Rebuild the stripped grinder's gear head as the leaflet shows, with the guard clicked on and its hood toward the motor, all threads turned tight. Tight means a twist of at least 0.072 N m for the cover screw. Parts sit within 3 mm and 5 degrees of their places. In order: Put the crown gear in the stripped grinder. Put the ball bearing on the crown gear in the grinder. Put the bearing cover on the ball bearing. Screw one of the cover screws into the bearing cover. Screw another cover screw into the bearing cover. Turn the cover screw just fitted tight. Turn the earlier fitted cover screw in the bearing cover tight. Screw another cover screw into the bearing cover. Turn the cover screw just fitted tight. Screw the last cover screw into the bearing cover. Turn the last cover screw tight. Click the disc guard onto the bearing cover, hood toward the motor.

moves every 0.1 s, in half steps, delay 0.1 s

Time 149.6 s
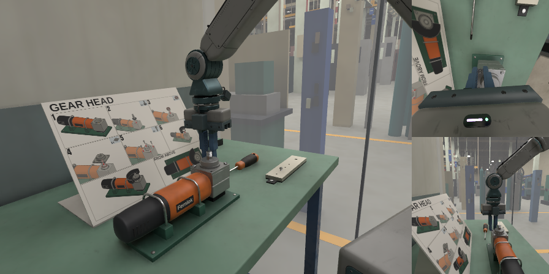C515 R497556402500600500585500447013e553448355

R498498501500456500500
R498500501500446500500
R498500501500440500500
R496500502500422500500
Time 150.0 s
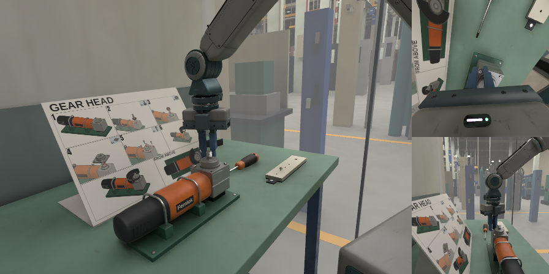C515 R497556403500600500597500475013e554448357

R496500500498404501500
R496500500498394501500
R497498499500400500500
R499498498500436500500
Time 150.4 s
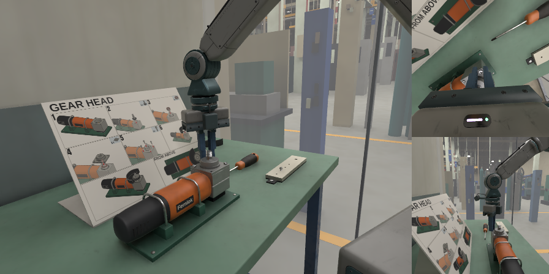C515 R496556403500600500590500543013e556448361

R499500498500474500500
hold
hold
R500500500500506500500
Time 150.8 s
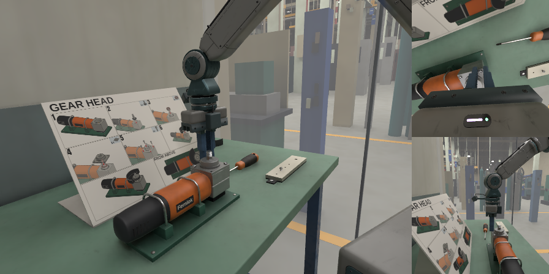C515 R496556403500600500580500560013e558448363

R502500499500510500500
R502500499500510500500
R500500500500510500500
hold
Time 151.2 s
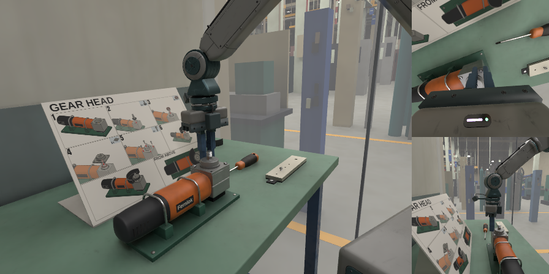C515 R496556402500600500584500555013e557448363

hold
hold
R503500501500500500487
hold
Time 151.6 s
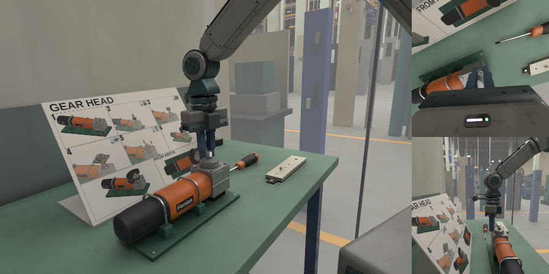C515 R496556403500600500585500553011e557448363

hold
hold
R499500498500508500500
R500500500500524500500
R500500500500534500500
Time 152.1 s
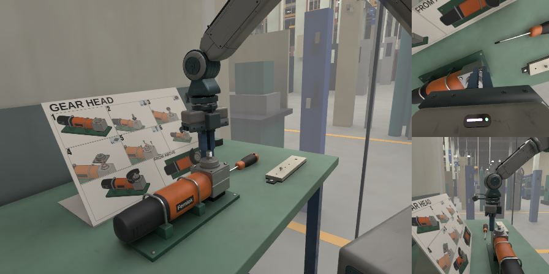C515 R496556403500600500586500552008e557448363

R500500500500538500500
R500500500500534500500
R500500500500524500500
R500500500500516500500
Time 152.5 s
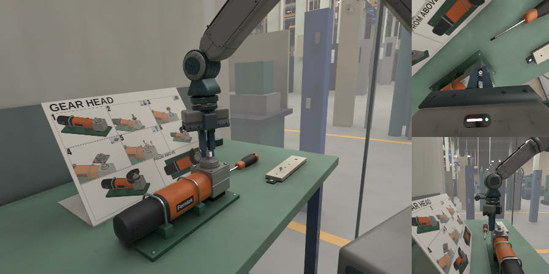C515 R496556403500600500596500529008e556448361

R499500498500512500500
R499500498500512500500
R499500498500512500500
R500500500500518500500
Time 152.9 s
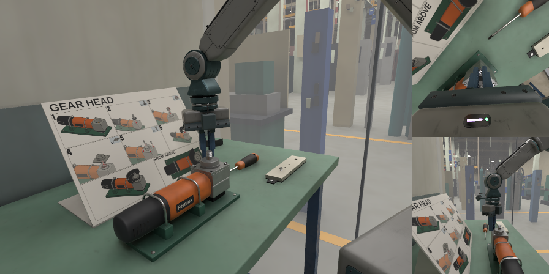C515 R496556403500600500598500519008e556448360

R502500499500530500500
R502500499500536500500
R502500499500538500500
R502500499500538500500
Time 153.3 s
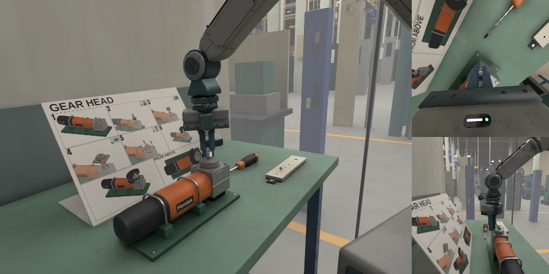C515 R497556403500600500600500500008e555448359

R502500499500540500500
R500500500500486500500
hold
hold
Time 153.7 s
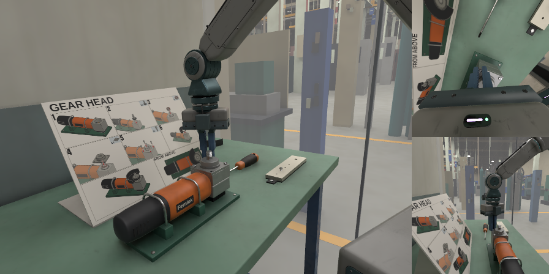C515 R497556402500600500599500485008e554448358

hold
hold
R501500502500500500510
R501500502500500500505
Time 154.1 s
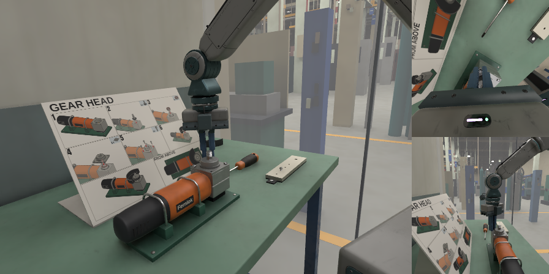C515 R497556402500600500600500493010e555448358

hold
hold
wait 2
R500488500
R500476500
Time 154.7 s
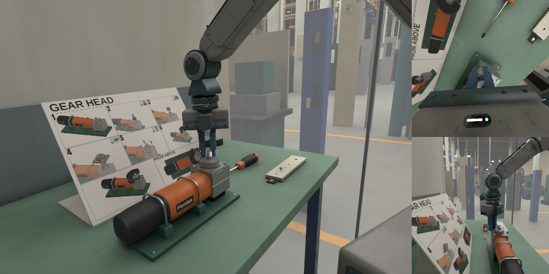C515 R497556403500600500600500493013e555448359

R507462501500496500500
R518460505500490500504
R542474516500486500500
R567496527500482500503
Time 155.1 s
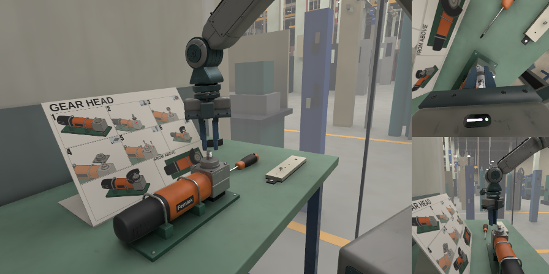C515 R499548403500600500600500497017e558445357

R584514535500480500500
R591524536500478500503
R592530535500476500500
R594532535500476500503
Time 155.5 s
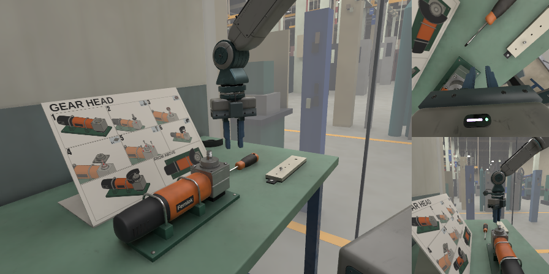C515 R517552411500600500599500512023e566442359

R592534535500476500500
R592532535500478500503
R590532534500478500500
R585532532500478500500
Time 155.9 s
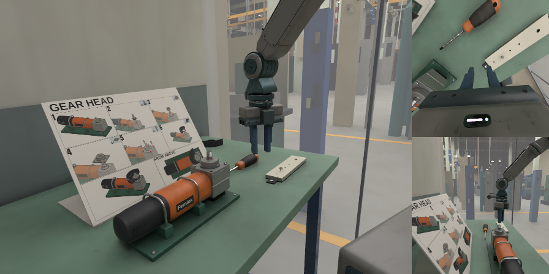C515 R536559418500600500596500529029e573441364

R569532526500482500500
R552530518500486500500
R528526509
R511520504499496498500
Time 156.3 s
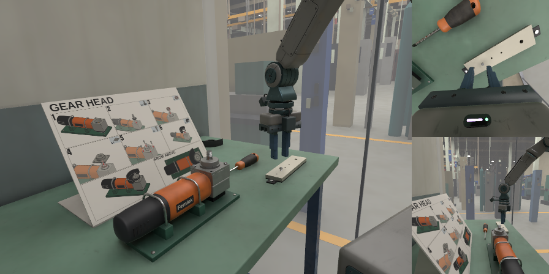C515 R549565423499600500591501541029e578442370

R501512502
hold
hold
hold
hold
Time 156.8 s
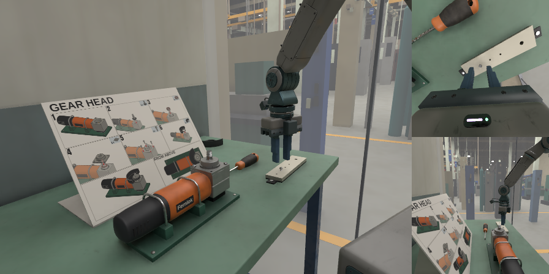C515 R550567424500600500591500541029e577443372

R500510500500500500494
R502520499500500500490
R502526499
R502524499
